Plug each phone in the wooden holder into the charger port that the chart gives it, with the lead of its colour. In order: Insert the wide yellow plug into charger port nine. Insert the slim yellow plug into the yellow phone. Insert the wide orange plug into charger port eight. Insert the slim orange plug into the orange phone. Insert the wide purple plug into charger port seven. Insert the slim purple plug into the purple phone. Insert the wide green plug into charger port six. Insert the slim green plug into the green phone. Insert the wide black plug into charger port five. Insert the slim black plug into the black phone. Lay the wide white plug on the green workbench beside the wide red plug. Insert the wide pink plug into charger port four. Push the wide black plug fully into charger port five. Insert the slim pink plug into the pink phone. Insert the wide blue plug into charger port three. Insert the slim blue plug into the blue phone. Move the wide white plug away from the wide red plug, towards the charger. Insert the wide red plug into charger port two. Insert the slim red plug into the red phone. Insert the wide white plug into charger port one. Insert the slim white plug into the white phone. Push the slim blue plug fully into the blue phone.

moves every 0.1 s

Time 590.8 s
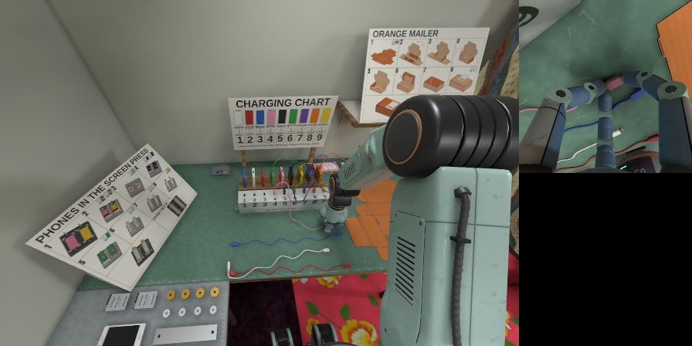C545 R571670346507600500554496416020t500491645i529517647m490505646e558534301

Rt500495501m497502500
Rt500493501i500499499m496503500
Rm496503501
hold
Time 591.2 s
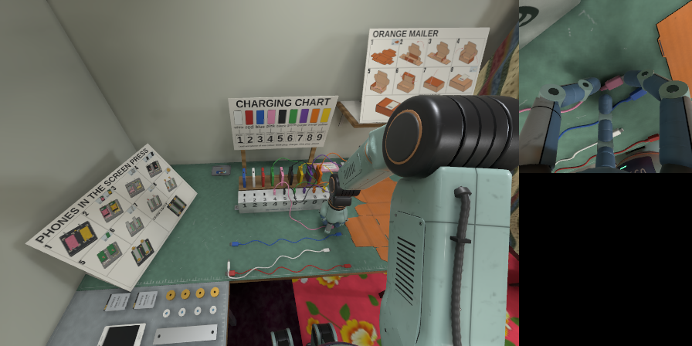C545 R571670346507600500554496416028t500484646i529517647m486508646e558534301

hold
hold
R499496499
R499492499
R499486497
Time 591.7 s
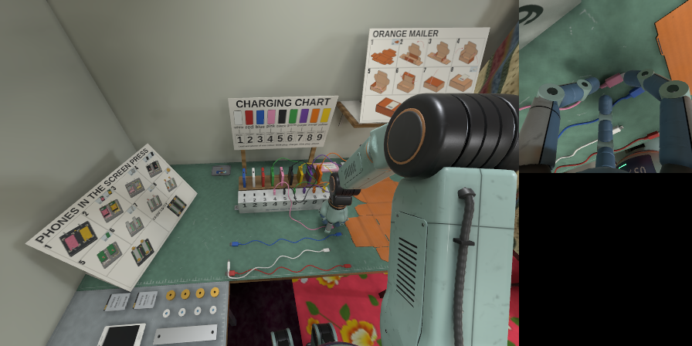C545 R571669346507600500554496416029t500483646i529517647m485508647e558533299

R499482496
R499482496
R499486498
R499493499
